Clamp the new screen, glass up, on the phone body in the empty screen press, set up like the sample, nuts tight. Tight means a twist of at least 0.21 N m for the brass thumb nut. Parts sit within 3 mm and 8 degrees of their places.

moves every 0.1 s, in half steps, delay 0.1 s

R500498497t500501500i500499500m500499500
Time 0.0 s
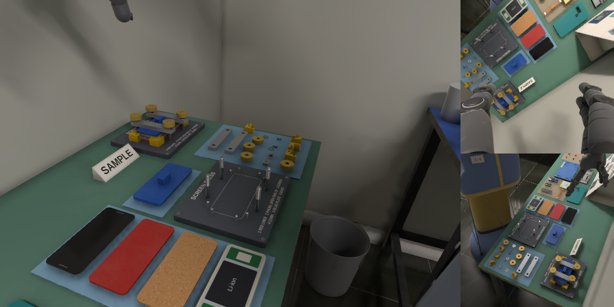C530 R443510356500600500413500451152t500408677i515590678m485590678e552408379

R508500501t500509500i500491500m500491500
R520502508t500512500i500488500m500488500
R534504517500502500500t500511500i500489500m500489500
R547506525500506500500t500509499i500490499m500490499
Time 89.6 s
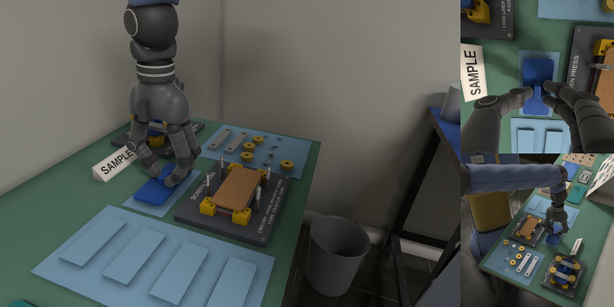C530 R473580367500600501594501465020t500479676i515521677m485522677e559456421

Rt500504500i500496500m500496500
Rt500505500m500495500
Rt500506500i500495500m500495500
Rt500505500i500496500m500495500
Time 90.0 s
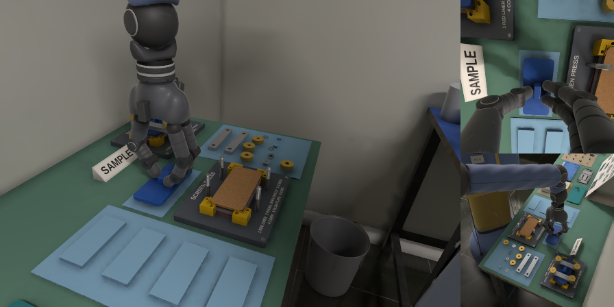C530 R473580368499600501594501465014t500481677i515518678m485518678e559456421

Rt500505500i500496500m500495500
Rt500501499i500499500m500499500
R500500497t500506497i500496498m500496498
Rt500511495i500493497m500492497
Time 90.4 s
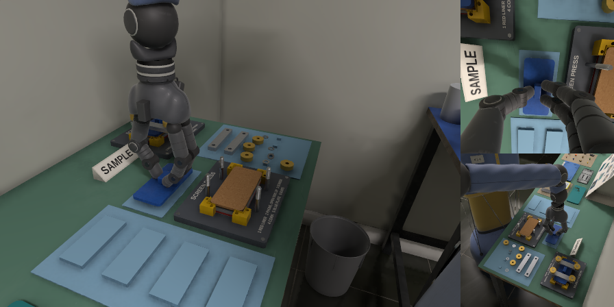C530 R473580368499600501594501465011t500483677i515517678m485517679e559456421

Rt500514494i500490496m500490496
R498496497
R500486497
R502474496
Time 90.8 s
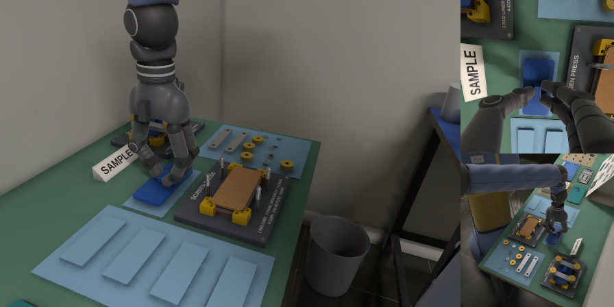C530 R473580367500600500594501465009t500484676i515516677m485516678e559456421

R509458496e512472496
R520446493e520464498
R542442490e536464506
R567444487e553466516
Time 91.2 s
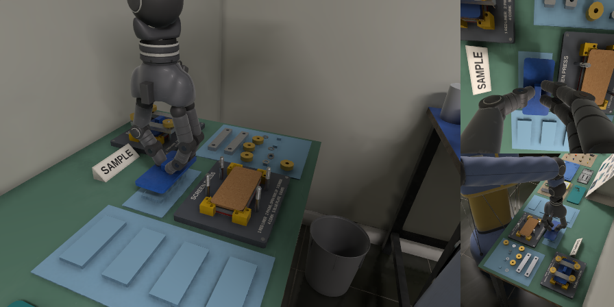C530 R478570366499600501593501464009t500484676i515516677m485516678e565448421

R592454481499500498500e565470522
R604464477
R604484477
R594502480
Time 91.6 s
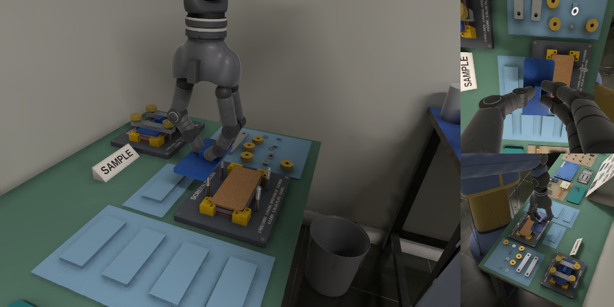C530 R499562362499600501593501465009t500484676i515516677m485516678e579443426

R566528485
R536546489
R515548494
R505536497e492522506
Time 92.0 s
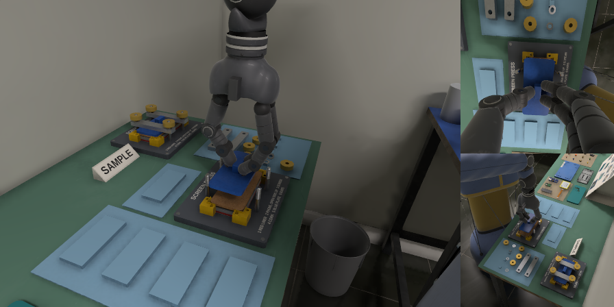C530 R509571361500600501593501465009t500484676i515516677m485516678e582449430

R500516497e496508501
hold
hold
hold
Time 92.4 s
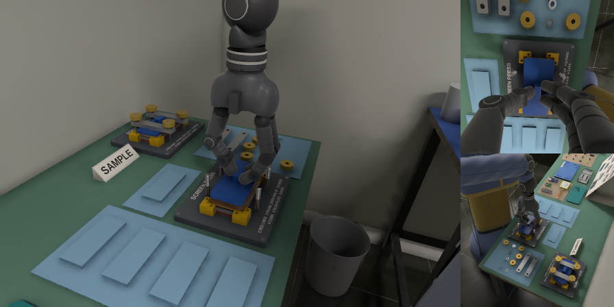C530 R509573361500600500593500465009t500484676i515516677m485516678e581449430

R499500498
R499502498500498497500
R497504500499496496500
R497506500498498497500
R500506497
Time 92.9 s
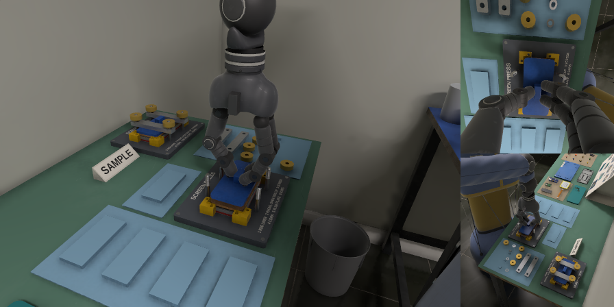C530 R508574361502600500594498466009t500484676i515516677m485516678e580450430

R500504497
R500504497
R500506497
R500504497
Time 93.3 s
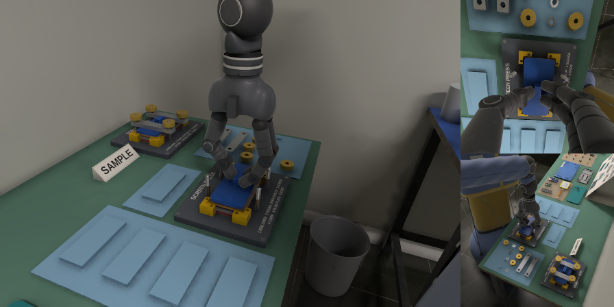C530 R509576361502600499594498466009t500484676i515516677m485516678e580451430

hold
R499498498
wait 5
R499500496t500507498i500495498m500494498
Rt500501500i500499500m500499500
Rt500499500i500501500m500501500
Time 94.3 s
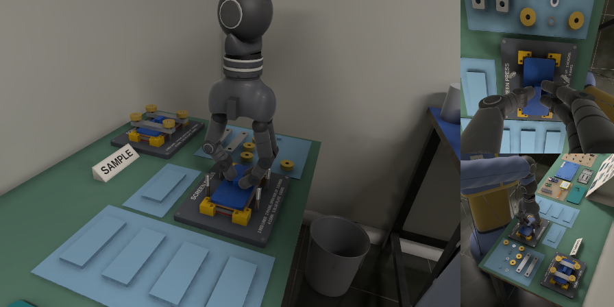C530 R509576361502600499594498466009t500484676i515516677m485516678e580451430

R499498498t500497500i500503500m500503500
R499488498t500496500i500504500m500504500
R500476500t500494500i500506500m500506500
R501462509t500495500i500504500
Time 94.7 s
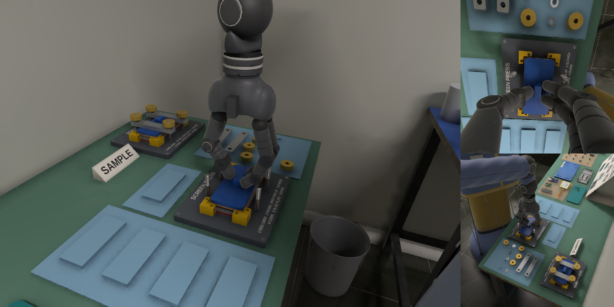C530 R509573361502600499594498466018t500480677i515520678m485520678e581450430

R501456522t500496500m500503500
R500466549
R503482574
R504502598501502502500e562504522
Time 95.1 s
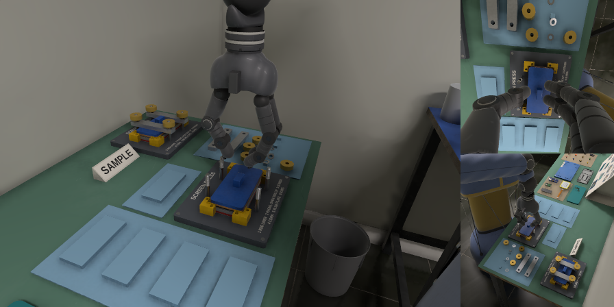C530 R509567371502600499594498466024t500476677i515523678m485523678e590447432

R504516610
R505524617
R506526619504500502500
R506522611
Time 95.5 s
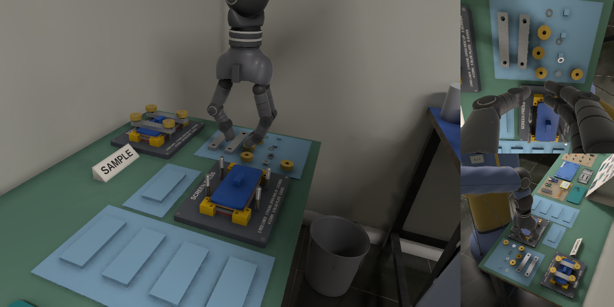C530 R510572396501600499594499465024t500476677i515523678m485523678e603451437

R505520597e540516515
R504518581503502500500e527514510
R502518565e523516511
R501520546e514518510
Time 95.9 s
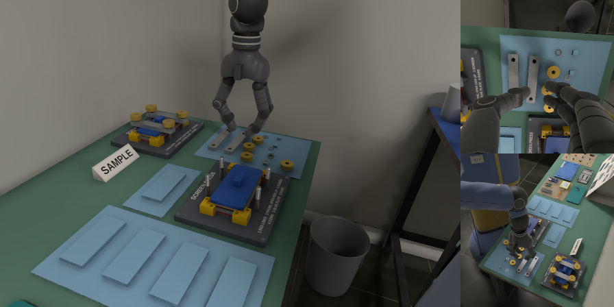C530 R512576415501600500593499464024t500476677i515523678m485523678e610454440

R499518530e507516507
R499510513e506510505
hold
hold
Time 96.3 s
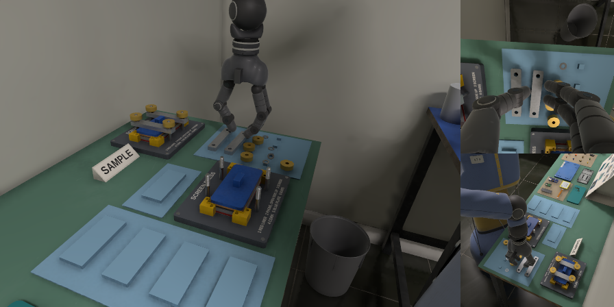C530 R512579419500600500593500464024t500476677i515523678m485523678e610456440

hold
R499498498
hold
R500500497500502500500t500505500i500496500m500495500
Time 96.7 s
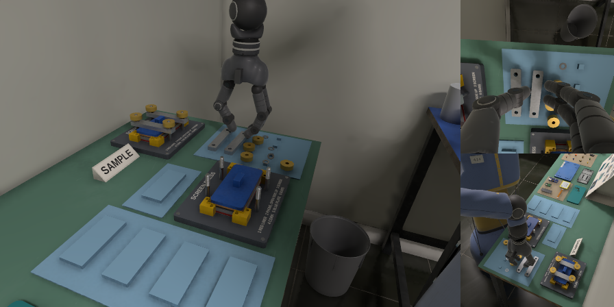C530 R512579419500600501593500464024t500476677i515523678m485523678e610455440

R503502493501506502500
R501506492501508502500t500505500m500495500
R501510494t500504500i500496500m500495500
R498510497t500503500i500496500
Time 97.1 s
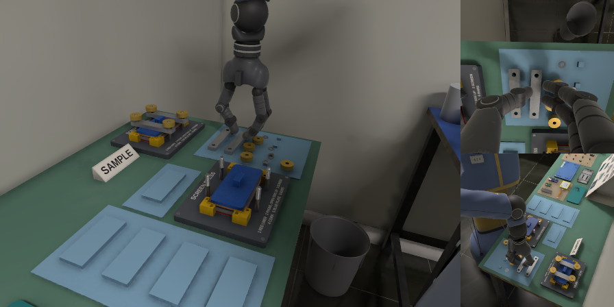C530 R512581419500600501592501461014t500481677i515519678m485518678e611457441

R499508498t500503499i500498500m500497499
R500504497t500501500i500498500m500499500
R500500497t500504499i500498499m500497499
Rt500500501i500499500m500500501
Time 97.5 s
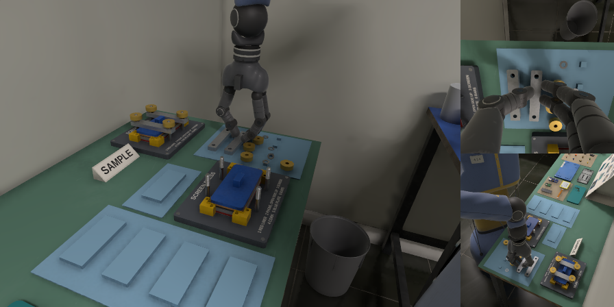C530 R512582419500600501592501461007t500485676i515515677m485514678e610458441

hold
Ri500500501
Rt500504501i500496501m500494500
Rt500505500
Rt500506500i500495500m500494500
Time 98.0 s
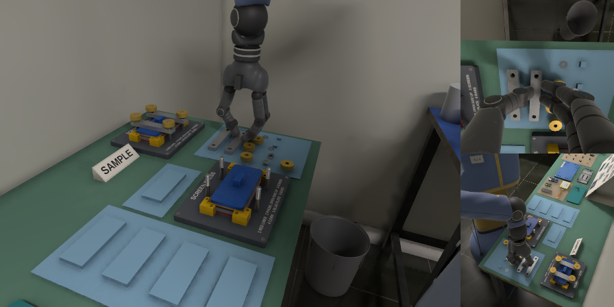C530 R512582419500600501592501461005t500486677i515514678m485513679e610458441

Rt500505499i500494499m500495499
Rt500504498i500497498
Rt500510495i500494497m500492496
Rt500515492i500490495m500488494
Rt500517492i500489495m500487494
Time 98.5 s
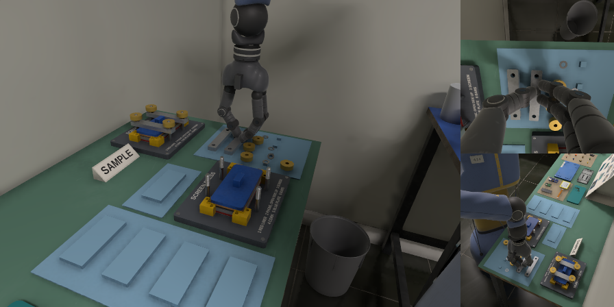C530 R512582419500600501592501461000t500488677i515510678m485510679e610458441

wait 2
R500494497
R500484497
R497474490500496500500
R496466473500486500500
R495462452500464500500
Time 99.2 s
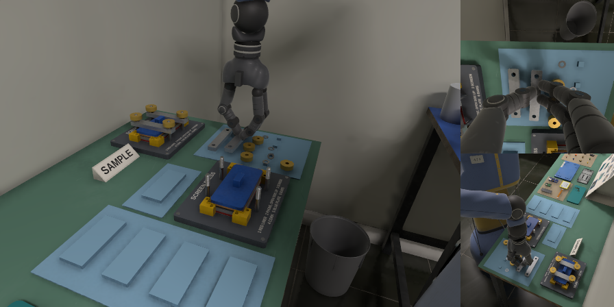C530 R512580418500600501592501462000t500488677i515510678m485510679e611456441

R494462433499438498500e480462482
R492466420499420498500e471458479
R490466414500408500500e465458476
R491466411500404500500e468460476
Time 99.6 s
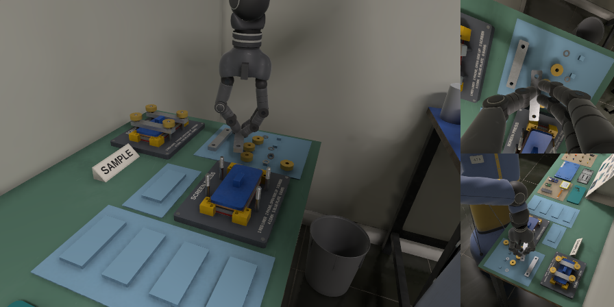C530 R511572405500600501600500502000t500488677i515510678m485510679e606448437

R491468408499402498500e464462474
R492468410499404498500e463462472
R492470413499408498500e466460473
R494478419497422500500
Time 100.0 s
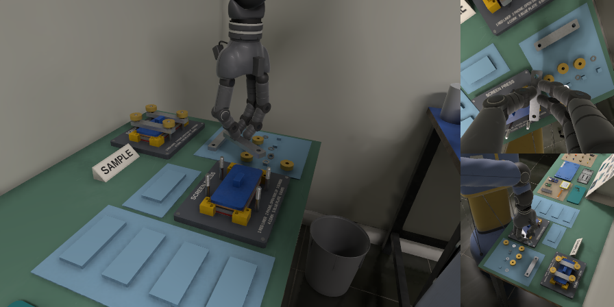C530 R509565384500600501568499573000t500488677i515510678m485510679e596436429

R493488431498442501500
R494502450498464501500
R496514471499484498500
R498516484
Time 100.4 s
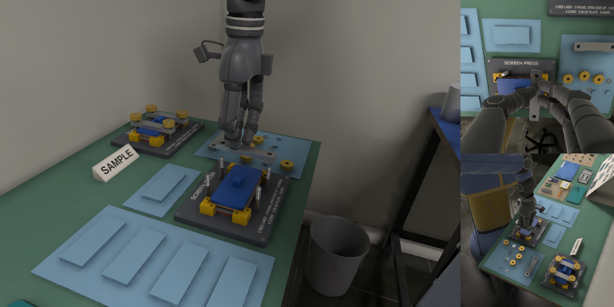C530 R508564372499600501537499593000t500488677i515510678m485510679e591434426

hold
hold
R500496497
hold
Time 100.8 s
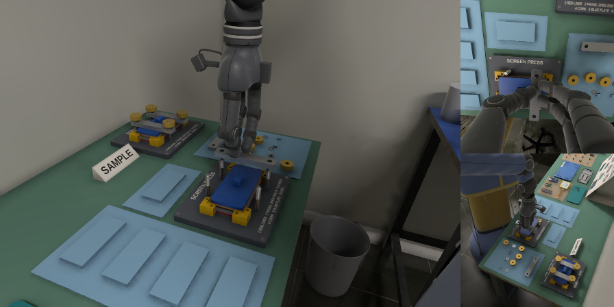C530 R508566371500600500535499593000t500488677i515510678m485510679e589435426

hold
hold
R500502497498500501500
R500504497
R499506498
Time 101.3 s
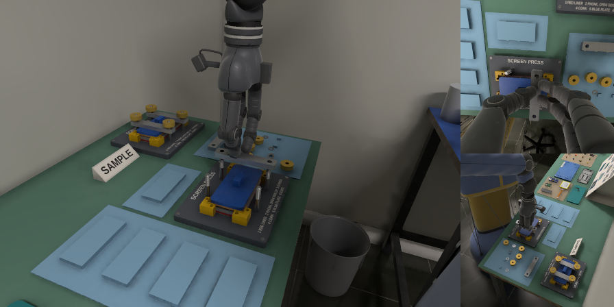C530 R508567371500600500536500593000t500488677i515510678m485510679e589436427

R499506498
R500508497
R500510497
R499510498
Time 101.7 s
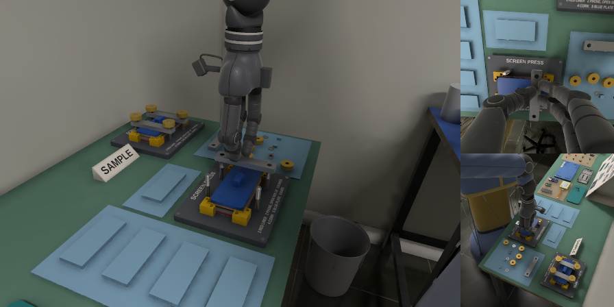C530 R508569371500600500536500593000t500488677i515510678m485510679e589438427

R499508498
R499508496
R499508496
R500508497
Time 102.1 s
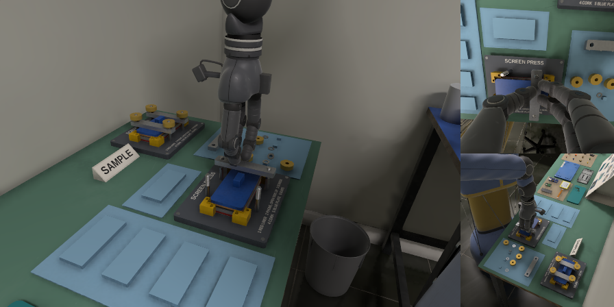C530 R508571371500600500536500593000t500488677i515510678m485510679e588440428

R499508498
R499510498
R499510498
R500508497
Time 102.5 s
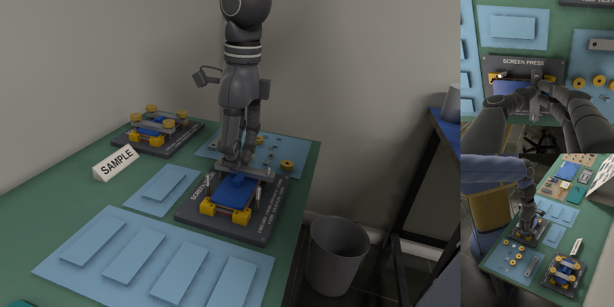C530 R508574371500600500536500593000t500488677i515510678m485510679e587441428

R500506497e497502500
R500498497e502504503
hold
hold
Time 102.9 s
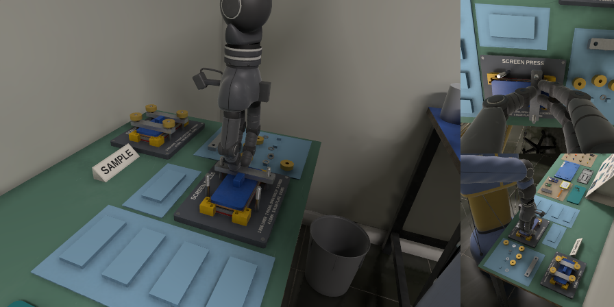C530 R508574371500600500536500593000t500488677i515510678m485510679e587441428

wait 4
R498500497t500514493i500491496m500490495
Rt500505496i500497498m500497497
R500496497t500498499i500503500m500503499
R500486497t500495500i500505500m500505500
R498474501500504500500t500495501i500505501
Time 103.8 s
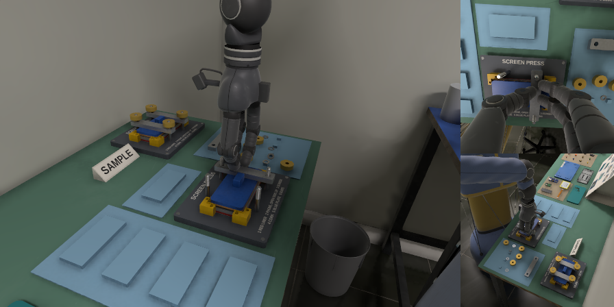C530 R508574371500600500536500593001t500488676i515511677m485511678e587442428

R495462511500516500500
R493458527500534500500t500499500i500501500
R488474553502562499500
R482500574502586499500e526522519
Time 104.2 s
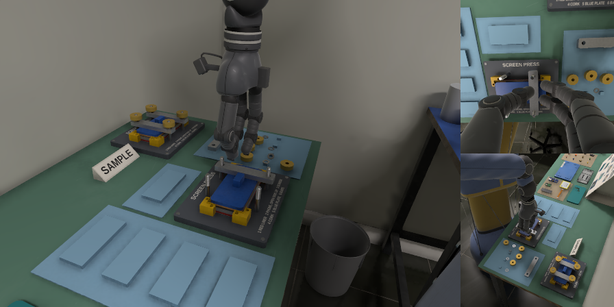C530 R507566375499600500552501585009t500483677i515515678m485515678e592439429

R479520588500600500500e523540525
R477530592500604500500e520550528
R479534591502604499500e513554528
R479534588503602500500e510554525
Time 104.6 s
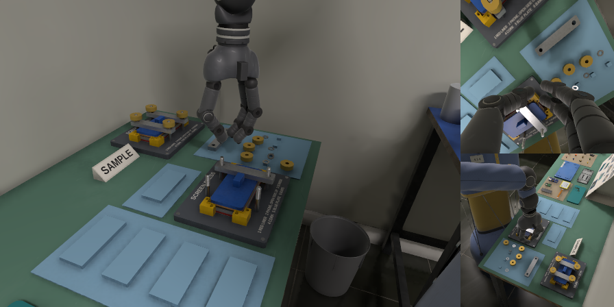C530 R502571394500600499596500528009t500484676i515515678m485515678e596448435

R481530577503588500500e507546520
R485526565503570500500
R487518551503544500500
R491512536503520500500
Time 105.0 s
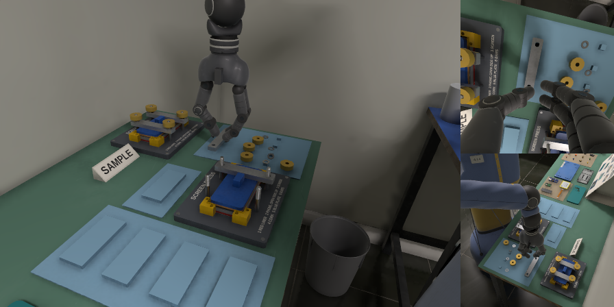C530 R499577409500600500596500473009t500484676i515515678m485515678e597455437

R496506518503506500500
R498500504
hold
hold
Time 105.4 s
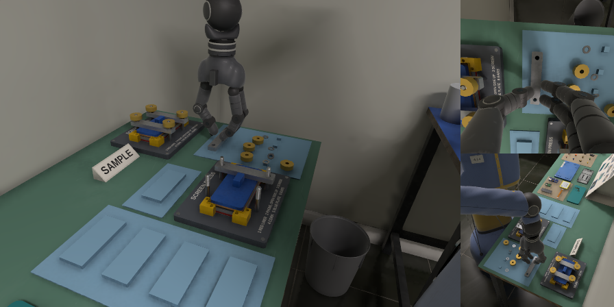C530 R498579415500600500593500464009t500484676i515515678m485515678e598458438

hold
hold
R498496497
hold
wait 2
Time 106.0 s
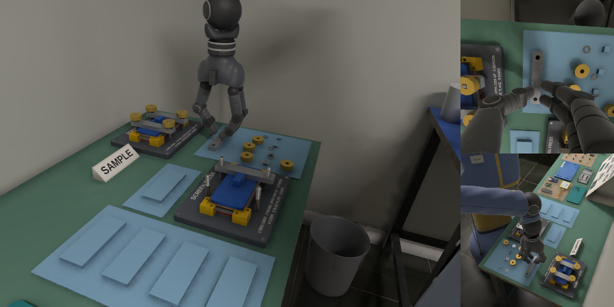C530 R498579414500600501593501464009t500484676i515515678m485515678e597457438

R498504497
R498508497
R500510497
R500508497
R500508497
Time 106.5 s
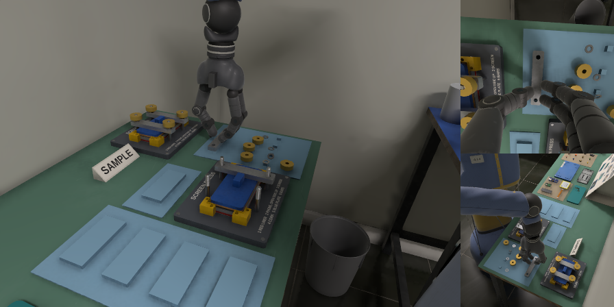C530 R498581414500600501593500464009t500484676i515515678m485515678e597458438

R499506498
hold
hold
hold
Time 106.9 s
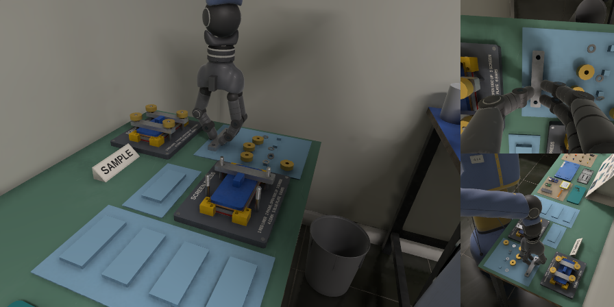C530 R498582414500600501593501464009t500484676i515515678m485515678e597459439

R500498497t500505500i500496500m500495500
hold
Ri500496500m500495500
Rt500505500i500495500m500494500
R498500497
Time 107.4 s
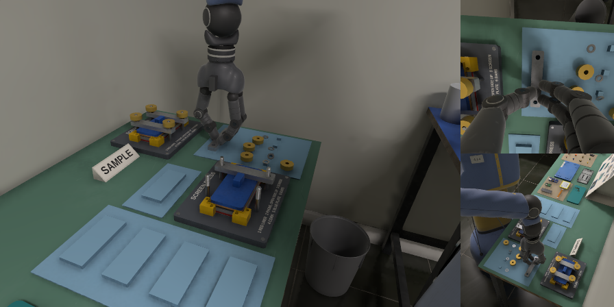C530 R498582414500600501593501465000t500488677i515511678m485511679e597459439

Rt500501500i500501500m500498499
Rt500506497i500496498m500495497
Rt500511494i500492496m500490495
Rt500515492i500488495m500487494
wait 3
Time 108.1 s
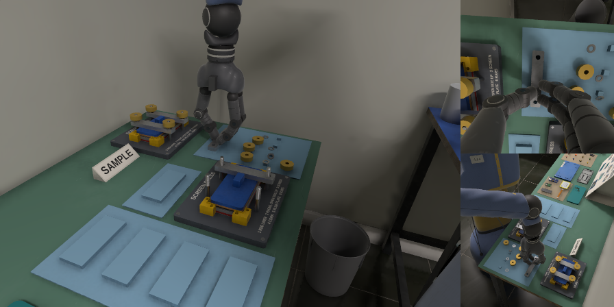C530 R498582414500600501594500465000t500489677i515511678m485511678e596459439

R500494497
R500482497
R500468490500504500500
R500456476500510500500
R501452450500528500500e496478491
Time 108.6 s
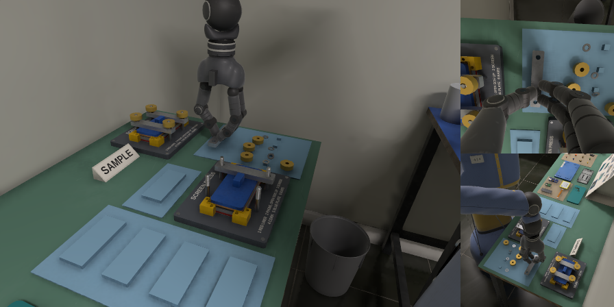C530 R498577412500600500592501461000t500489677i515511678m485511678e597457438

R503458424500554500500e489486491
R504466409499570498500
R504474409499574498500
R504478409499574498500
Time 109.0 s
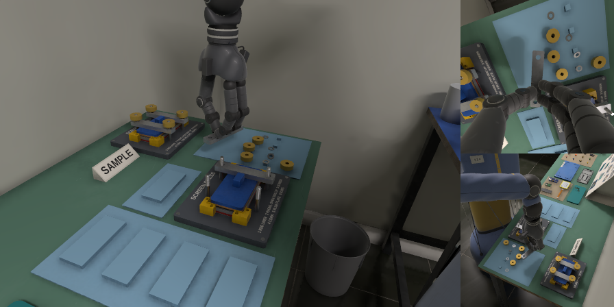C530 R499569395500600501566501424000t500489677i515511678m485511678e594455436

R503480407499574498500e471504494
R505478410499572498500e467498489
R503478412500572500500e467470477
R503480412500572500500e465460471
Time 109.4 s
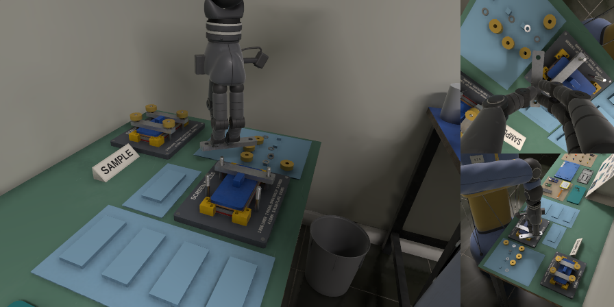C530 R500565377499600501517501402000t500489677i515511678m485511678e587452433

R504478409499572498500e461478476
R505484413497564500500e464482477
R504494423497550500500e465464468
R504504440499534498500e469474473
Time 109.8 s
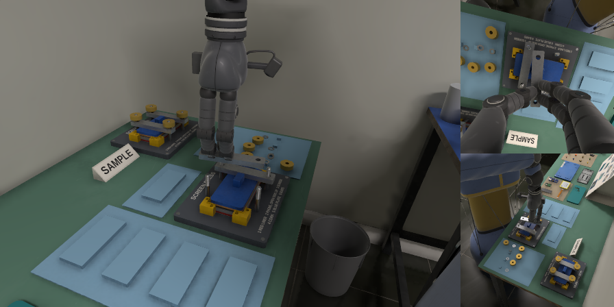C530 R501563359500600501472501404000t500489677i515511678m485511678e578444426

R501514460499518498500e475502489
R500518480
R500510493
hold
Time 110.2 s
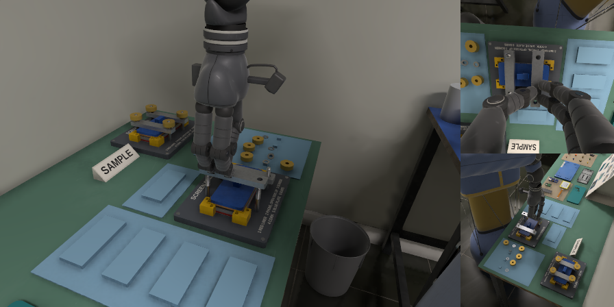C530 R501566354500600501464501407000t500489677i515511678m485511678e574445424

hold
hold
R499500498
R498504501498498501500
R500508500
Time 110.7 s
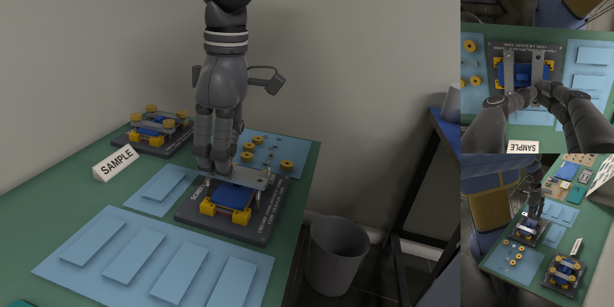C530 R501566354500600500465500406000t500489677i515511678m485511678e574445424

R499508498
R499508496
R500508497
R500510497
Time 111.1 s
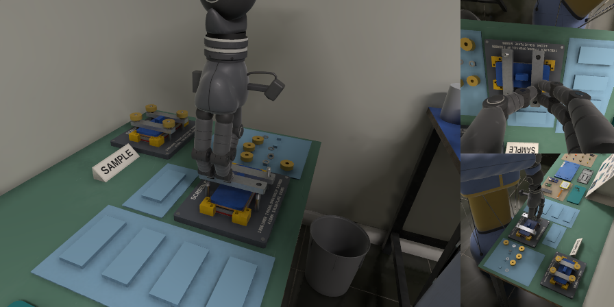C530 R501568354500600500465500406000t500488677i515511678m485511678e574447425

R499510498
R499508498
R499508498
R500510497
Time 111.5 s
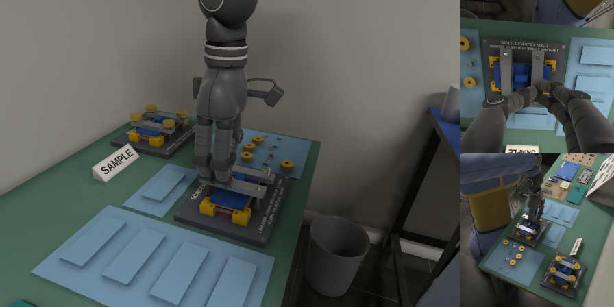C530 R501571354500600500465500406000t500489677i515511678m485511678e573449426

R499510496
R499508496
R499508498
R499508498
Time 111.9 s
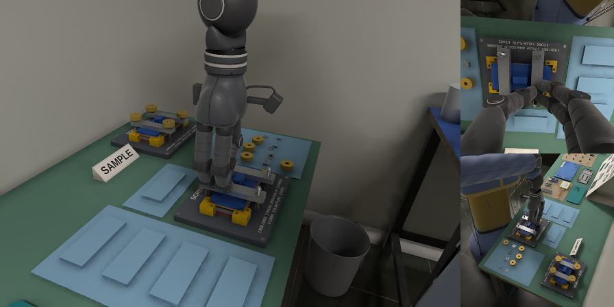C530 R501573354500600500465500406000t500489677i515511678m485511678e572451426

R500508497
hold
R499498498
R499498498
